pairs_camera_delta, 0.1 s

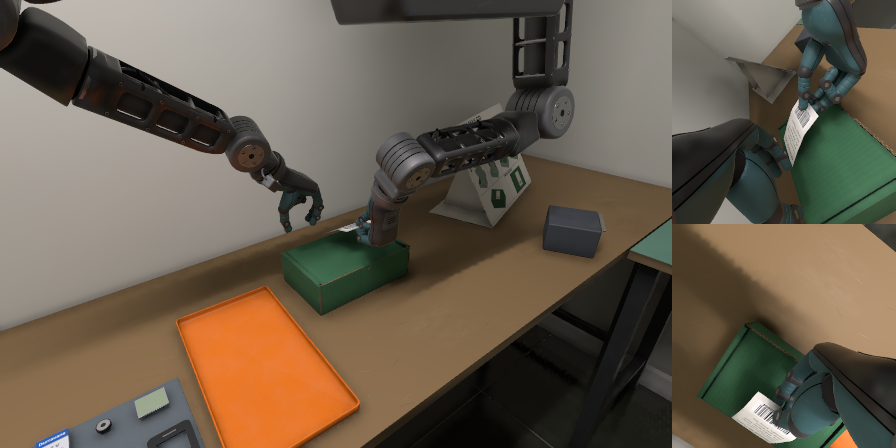R 54 4 786, -50 4 86, 28 95 12, 0, tips 15 40 124, 24 52 125, 7 51 125, -10 43 56. L -76 -4 786, -8 80 60, -78 33 -53, 40, tips 15 -19 125, 24 -74 125, 6 -74 125, -10 -41 66. Base. Camera 513, -4 -89 -46

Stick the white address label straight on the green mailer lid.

R: position x=+1 y=+1 z=+0 rotation rx=-0.2 ry=-0.2 rz=-0.2 thumb thumb_x=-1 thumb_y=+10 thumb_z=-4 index index_x=-1 index_y=-4 index_z=-1 middle middle_x=-1 middle_y=-4 middle_z=-3 ring ring_x=+0 ring_y=+0 ring_z=+0 | L: position x=+9 y=-3 z=+5 grip=-1 thumb thumb_x=+0 thumb_y=+0 thumb_z=+0 index index_x=+0 index_y=+0 index_z=+0 middle middle_x=+0 middle_y=+1 middle_z=+0 ring ring_x=+0 ring_y=+0 ring_z=+0 | base forward=+0 left=+0 turn_left=+0.0
